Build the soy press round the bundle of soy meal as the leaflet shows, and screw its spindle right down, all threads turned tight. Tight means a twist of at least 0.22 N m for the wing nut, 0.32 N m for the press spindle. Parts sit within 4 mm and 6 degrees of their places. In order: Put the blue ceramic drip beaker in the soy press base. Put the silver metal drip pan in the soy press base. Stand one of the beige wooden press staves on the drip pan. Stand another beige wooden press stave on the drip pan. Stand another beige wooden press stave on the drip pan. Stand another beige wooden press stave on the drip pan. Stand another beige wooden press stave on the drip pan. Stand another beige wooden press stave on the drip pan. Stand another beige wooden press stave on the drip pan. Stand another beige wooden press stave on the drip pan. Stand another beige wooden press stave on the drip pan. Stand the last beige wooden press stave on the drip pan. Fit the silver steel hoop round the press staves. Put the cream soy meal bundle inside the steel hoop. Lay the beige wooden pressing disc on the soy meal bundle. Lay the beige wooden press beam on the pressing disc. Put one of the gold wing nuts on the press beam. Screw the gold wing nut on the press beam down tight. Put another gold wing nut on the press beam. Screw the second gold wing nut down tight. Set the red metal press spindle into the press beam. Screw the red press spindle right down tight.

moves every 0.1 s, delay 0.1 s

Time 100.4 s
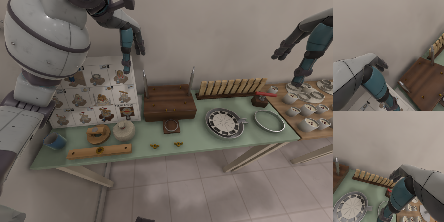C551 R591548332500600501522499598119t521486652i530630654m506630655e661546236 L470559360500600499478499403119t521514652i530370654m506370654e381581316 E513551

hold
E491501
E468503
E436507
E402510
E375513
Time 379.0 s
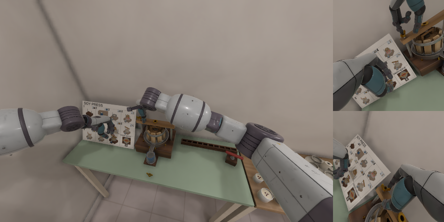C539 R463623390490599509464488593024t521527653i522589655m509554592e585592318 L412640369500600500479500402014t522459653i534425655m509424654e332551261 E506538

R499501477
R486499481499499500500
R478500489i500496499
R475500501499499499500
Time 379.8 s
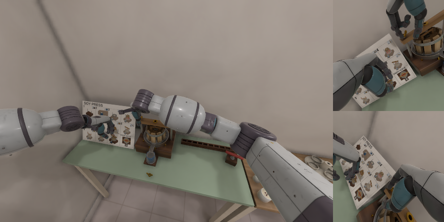C539 R455623386492599507463490592022t521527653i523585654m509554592e579592320 L412639368500600500479500402014t522459653i534425655m509424654e332551261 E506538

R523500512i499505501
R526500499500500500500i499505501
R522500488
R511500480499500500500
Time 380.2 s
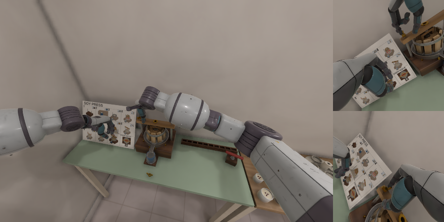C539 R462623390492599507462491592025t521527653i522591655m509554592e584590319 L412640368500600500479500402014t522459653i534425655m509424654e332551261 E506538

R499500476499499499500
R486500481i500496499e494499503
R478500489i500495499
R476500501499499499500i500495499
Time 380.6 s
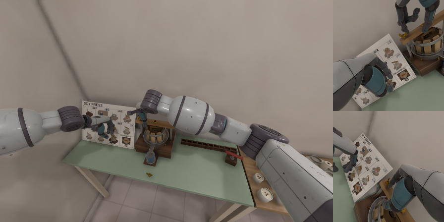C539 R464623383492599506461491592027t521527653i521594655m509554592e586592318 L412639369500600500479500402014t522459653i534425655m509424655e332551261 E506538

R478500511i500496500
R488500521
R499501525i499502501
R513501521500499500500i499504501
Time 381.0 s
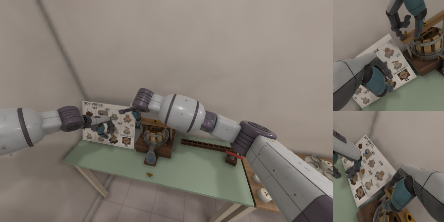C539 R456623384493600505461492592022t521527653i523585654m509554592e578590321 L412639369500600500479500402014t522459653i534425655m509424655e332551261 E506538

R522500513i499504500e516495498
R526500501500500500500i499504500
R523500489
R512500479499500499500
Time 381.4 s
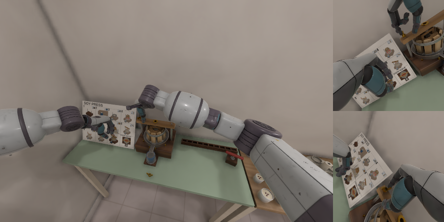C539 R462623391493600505459493591025t521527653i522591655m509554592e583589320 L412639368500600500479500402014t522459653i534425655m509424654e332551261 E506538

R500500476
R487500480499499499500i500496500
R479500488
R476499500i500495499e479496508
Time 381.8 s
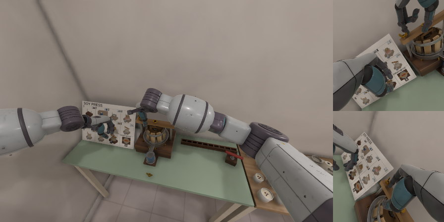C539 R464624383494600505459493591026t521527653i521593655m509554592e586591318 L412639368500600500479500402014t522459653i534425655m509424654e332551261 E506538

R478500511500499499500e478493509
R487500521500499499500e483493507
R498501524e492494504
R512501522499499500500i499504501
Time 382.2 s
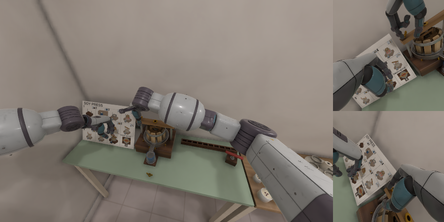C539 R456623386495600504458494591022t521527653i523585654m509554592e578589322 L412639369500600500479500402014t522459653i534425655m509424654e332551261 E506538

R522500514i499505501
R526500501
R523500490500500500500i499502500
R513500480
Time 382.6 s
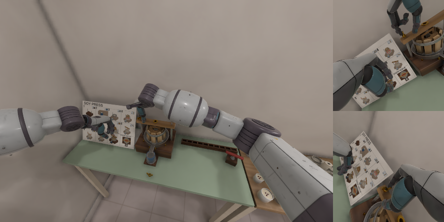C539 R462624391495600503457495590025t521527653i522591655m509554592e582588320 L412640368500600500479500402014t522459653i534425655m509424655e332551261 E506538

R501499476500500499500i500498500
R488500479i500496500
R479500487499499499500e486498505
R476501499i500494499
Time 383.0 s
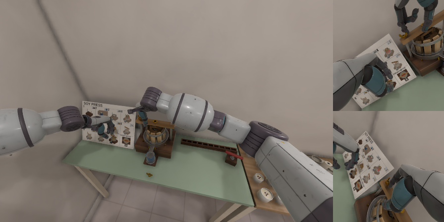C539 R464623383496600503457495590026t521527653i521593655m509554592e585590319 L412639369500600500479500402014t522459653i534425655m509424654e332551261 E506538

R477500510
R486501520499499499500
R497501524
R511501522i499504500
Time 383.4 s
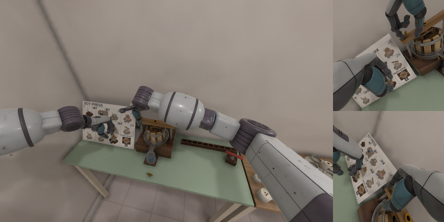C539 R456624384496600502456496590022t521527653i523585654m509554592e577588322 L412639369500600500479500402014t522459653i534425655m509424654e332551261 E506538

R521500514500499500500i499505501
R526499503e522497496
R524499491i499502500
R515500481500500499500
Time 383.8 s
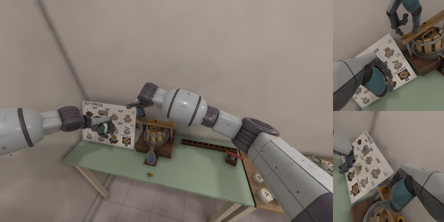C539 R462624391497600501455498589025t521527653i522591655m509554592e581587321 L412639368500600500479500402014t522459653i534425655m509424655e332551261 E506538

R503500477i500498500
R489500479i500496500
R480500486499499499500i500495500
R475500497i500494499
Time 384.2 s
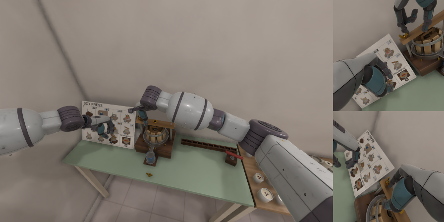C539 R464624383498600502455497589026t521527653i521593655m509554592e585588320 L412639368500600500479500402014t522459653i534425655m509424654e332551261 E506538

R476500508i500495499e477494508
R485501519
R497501524500499499500i499502500
R510502521i499504501
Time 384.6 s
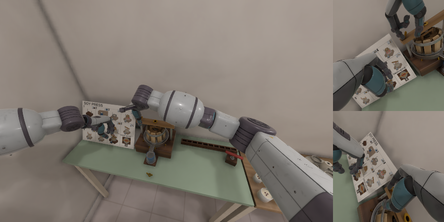C539 R456623386499600501454499589022t521527653i523585654m509554592e577587323 L412639369500600500479500402014t522459653i534425655m509424654e332551261 E506538

R518500514t500501500i499502501
R516497507500500500500t500504500i499503501
R508495503t500508500
R502492501t500510500
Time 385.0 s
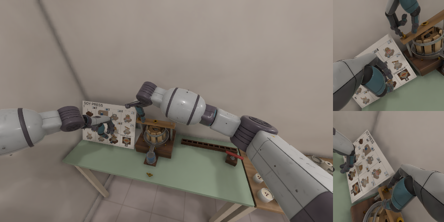C539 R460623391500600501453499588023t521528653i522589655m509554592e578586322 L412640368500600500479500402014t522459653i534425655m509424654e332551261 E506538

R499490501501500501500t500511500
R496490502502500502500t500499500i501494499
R494492502503500502500t501503499i502488498m500500498
R493496502503500502500t501507497i502484497m500499496
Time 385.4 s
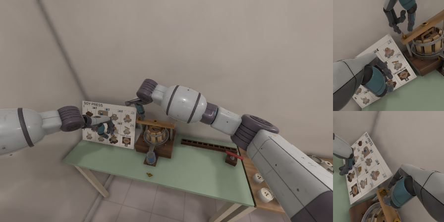C539 R460620392498600502453498588012t521538653i522588655m509554592e579585323 L412639369500600500479500402014t522459653i534425655m509424654e332551261 E506538

R494498502503500502500t500499500i500501500m500500501
R496500501t499500501i499503501
Ri499502502
Rt500502501i501494501
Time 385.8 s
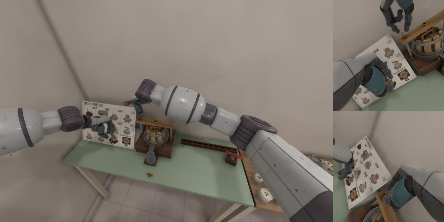C539 R457619393496600505453493588009t522539653i523582654m509554592e578585323 L412640369500600500479500402014t522459653i534425655m509424654e332551261 E506538

Rt500503500i500496500
Ri501495500
Rt500505499i500495499m500500499
Rt500501500i500499500m499500500
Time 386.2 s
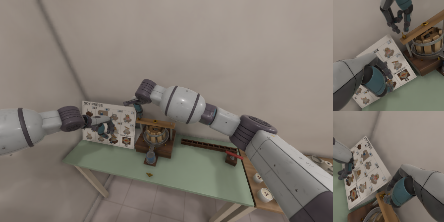C539 R457619393496600505453493588004t521541653i523577655m509554593e577586323 L412639369500600500479500402014t522459653i534425655m509424654e332551261 E506538

Ri500498500
Ri500500501
R499503500t500502499i500497499
R499506500t500499500i500501500e500499500
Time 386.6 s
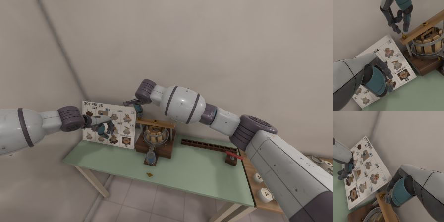C539 R457619393496600506453493588001t521542653i524574655m508554593e577586323 L412639369500600500479500402014t522459653i534425655m509424654e332551261 E506538

R499509500500499500500t500499500i500501500
R500510500
R500511500
R500508500
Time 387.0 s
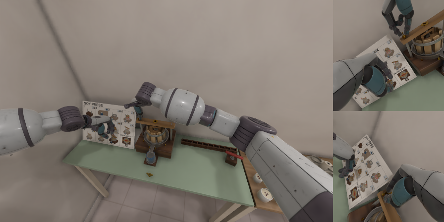C539 R457622393496600505452493588001t521542653i524574655m508554593e578586323 L412640369500600500479500402014t522459653i534425655m509424655e332551261 E506538

hold
hold
hold
R500501500500507500500
R500501500500515500500t500500501
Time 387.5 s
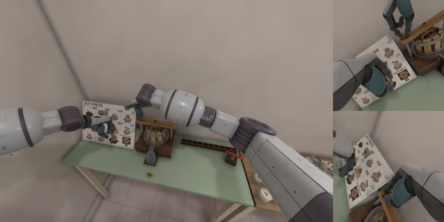C539 R457624393496600506452493588002t521542653i524574655m508554593e578588322 L412640369500600500479500402014t522459653i534425655m509424654e332551261 E506538

R499501500500518500500
R499501500500518499500i500499500
R500501500500518499500e486501503
R500501499500518499500t501502500
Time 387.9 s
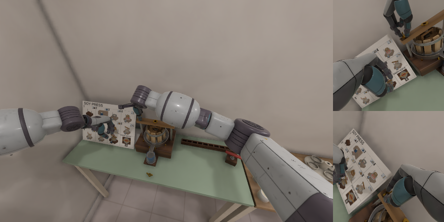C539 R457624393497600506474493596003t521541654i524575655m508554593e573590322 L412640369500600500479500402014t522459653i534425655m509424655e332551261 E506538

R501501500500518499500t501502499
R500500500501517499500i500498499
R500501500501517499500i500497499
R500500499500518499500t502503499
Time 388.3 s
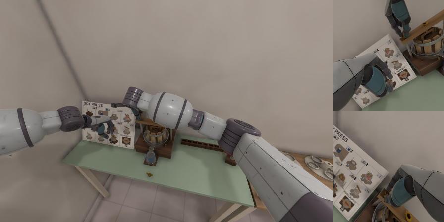C539 R457624393498600507499493600004t520541654i524575655m508554593e566590323 L412639368500600500479500402014t522459653i534425655m509424654e332551261 E506538

R500500499500518499500t502504499e479499502
R500500499500518499500
R500500500500518499500t503504499i500496499
R500500499500518499500e478499501
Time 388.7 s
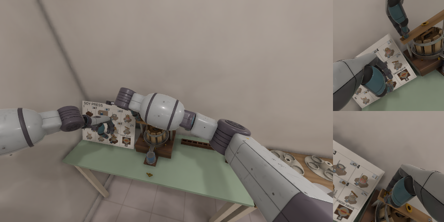C539 R457624393500600507522493597003t520541653i524576655m508554593e558591323 L412639368500600500479500402014t522459653i534425655m509424654e332551261 E506538

R500500499500518499500t504504499e480491504
R500500499500517499500i500495498e483486506
R501500499500513499500t505505499e487487505
R501500499500509500500
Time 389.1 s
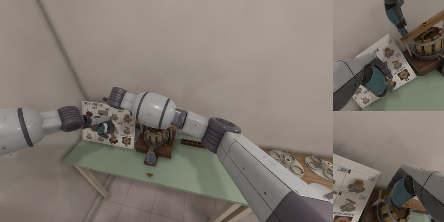C539 R457624393502600507546493589004t519541653i524576655m508554593e550589325 L412639368500600500479500402014t522459653i534425655m509424654e332551261 E506538

R501499499500507500500t503504499e493493502
R501500499499506500500t503507498i501493498m501500497
R501500499499506499500t503509498i501491498m501499496e493492502
R501499499500507499500t504510498i501490498
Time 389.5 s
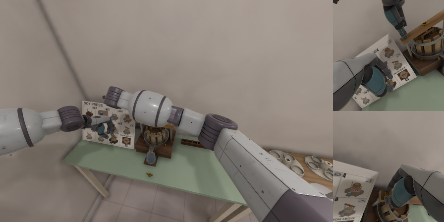C539 R457624393502600507557493582004t519541653i524575655m508554593e547586325 L412639368500600500479500402014t522459653i534425655m509424655e332551261 E506538

R501499499500507500500t504510498i501490497m500500496e494493502
R501500498500506500500m500500496
R501500499500506500500t505508498i500492497m500500496e494493502
R501499499500500500500t505506499i499494499m500500496e500500500
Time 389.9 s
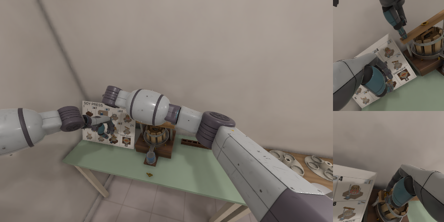C539 R457624393503600506564493576002t517542653i525574655m509554587e544583326 L412640368500600500479500402014t522459653i534425655m509424655e332551261 E506538

Rm500500496
R501500499
Rt505507499i500493498m500501498
hold
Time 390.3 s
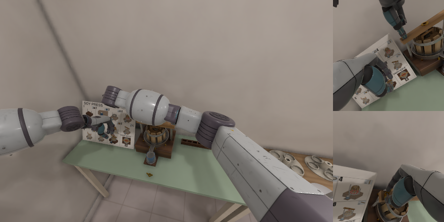C539 R456624393503600507564493577002t517541653i525574655m509554582e544583326 L412640368500600500479500402014t522459653i534425655m509424655e332551261 E506538

Rt505506499i500495498
Rt505505499m500500501e502490503
Ri500496499m500500503e505477508
R501499499t505503499i500497499m500500504e506468510
Rt505503500m500500505e504465509
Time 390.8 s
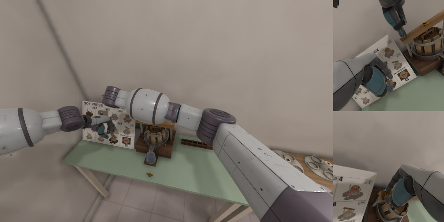C539 R456624393503600507564493576003t517541653i525575655m509555582e545579328 L412639369500600500479500402014t522459653i534425655m509424655e332551261 E506538

Rt505502500m500500504e503463507
Rt505504500m500500503e501463506
Ri500496499m500500501e500463506
Re498462505
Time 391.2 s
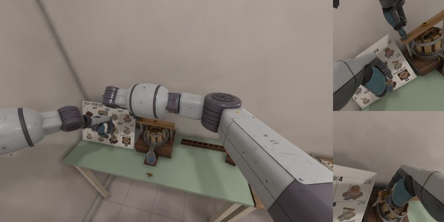C539 R456624393503600507564492576003t517541653i525575655m509555587e546564331 L412640369500600500479500402014t522459653i534425655m509424654e332551261 E506538

Rm500500499e496461503
Ri499497499e494460501
Rt505503499m499500500e492461500
Rt505503500m500500501e490462499
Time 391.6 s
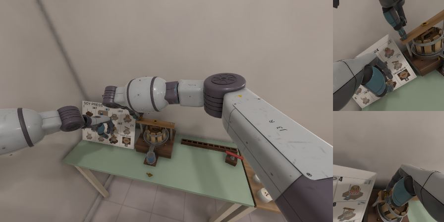C539 R456624393503600507564493577003t517541653i525575655m509555587e544548332 L412639369500600500479500402014t522459653i534425655m509424654e332551261 E506538

R501499500m500500502e488462497
Rt505504499i500496499e486462495
Rt505504499e487468494
Ri500497499m500500499
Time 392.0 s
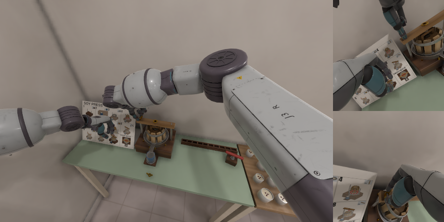C539 R456624393503600507564493577004t517540653i525575655m509554589e539533331 L412639368500600500479500402014t522459653i534425655m509424655e332551261 E506538

Rt505505499i500496499
Rt505506499m500500498
Ri500495499m500500498
R501499499m500500497
